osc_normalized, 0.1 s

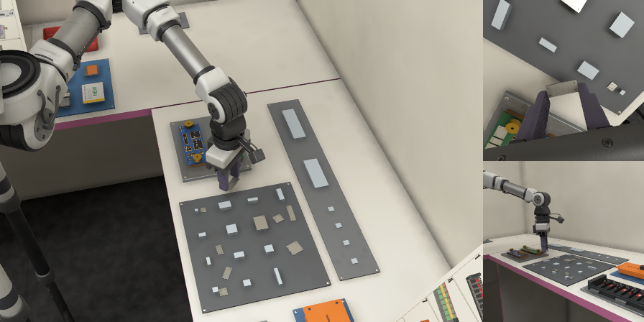R 628 -40 55, 0 -1 -100, -76 -65 0, 37. Base. Camera 389 -861 1018, 21 65 -73, 95 -31 0

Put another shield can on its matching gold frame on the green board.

[0.018, 0.146, 0.000, -0.002, 0.006, 0.146, 0.50, 0.000, 0.000, 0.000]
